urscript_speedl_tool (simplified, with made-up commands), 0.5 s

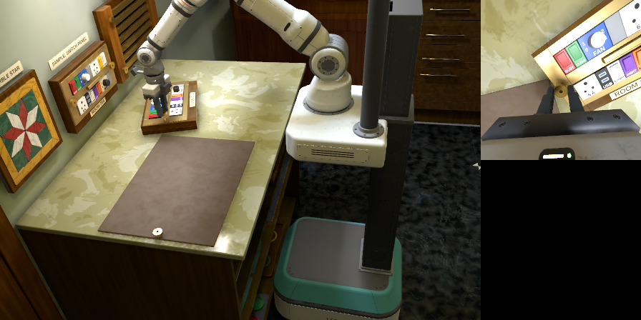R -365 850 1455, 0 100 0, 41 0 91, 25. Base. Camera 940, -6 60 80, 100 9 0

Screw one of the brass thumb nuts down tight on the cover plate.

speedl(in_tool([0.002, 0.004, 0.005, 0.00, 0.00, 0.00]), a=5)
rq_move(252)
set_base([0.000, 0.000, 0.000])
